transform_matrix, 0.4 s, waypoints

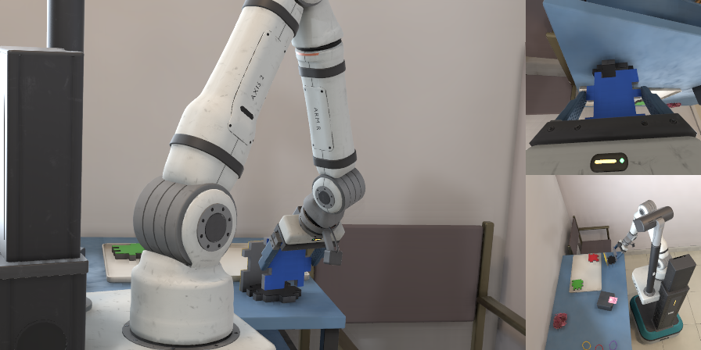R 374 285 864, -2 68 -73, -100 -4 -1, 96. Base. Camera -352 -1114 1278, 42 89 -16, 91 -42 5
matrix: 0.029 -0.999 -0.020 0.374 -0.732 -0.035 0.680 0.285 -0.680 -0.005 -0.733 0.864; gripper: 0.096
base: 0.000 0.000 0.000

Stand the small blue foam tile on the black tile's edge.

matrix: 0.029 -0.999 -0.020 0.372 -0.733 -0.035 0.680 0.286 -0.680 -0.005 -0.733 0.843
